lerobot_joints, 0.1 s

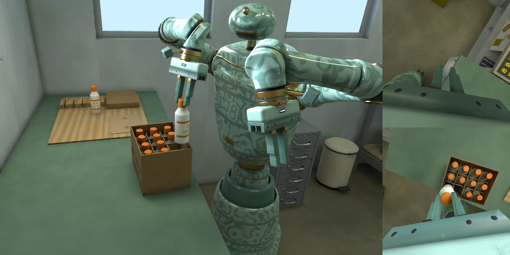R joints 130 -7 -90 72 -109 109 -152, 475 115 310, 23 6 -97, 28 -96 0, 25. L joints 156 65 -130 97 145 -138 164, 457 487 294, -1 35 -94, 100 0 -1, 16. Torso joints 261. Base. Camera 919 825 617, -51 -75 -43, -84 55 4
{"right_j1.pos": 130.4, "right_j2.pos": -6.8, "right_j3.pos": -89.6, "right_j4.pos": 72.2, "right_j5.pos": -108.6, "right_j6.pos": 109.2, "right_j7.pos": -151.6, "right_grip.pos": 22, "left_j1.pos": 155.7, "left_j2.pos": 64.5, "left_j3.pos": -129.8, "left_j4.pos": 96.7, "left_j5.pos": 145.4, "left_j6.pos": -137.8, "left_j7.pos": 163.8, "left_grip.pos": 15, "t1.pos": 261.0, "forward.pos": 0.0, "left.pos": 0.0, "turn_left.pos": 0.0}

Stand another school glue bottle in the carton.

{"right_j1.pos": 129.8, "right_j2.pos": -6.8, "right_j3.pos": -89.9, "right_j4.pos": 72.8, "right_j5.pos": -108.8, "right_j6.pos": 108.6, "right_j7.pos": -151.3, "right_grip.pos": 13, "left_j1.pos": 155.7, "left_j2.pos": 64.6, "left_j3.pos": -129.8, "left_j4.pos": 96.7, "left_j5.pos": 145.5, "left_j6.pos": -137.8, "left_j7.pos": 163.8, "left_grip.pos": 15, "t1.pos": 261.0, "forward.pos": 0.0, "left.pos": 0.0, "turn_left.pos": 0.0}
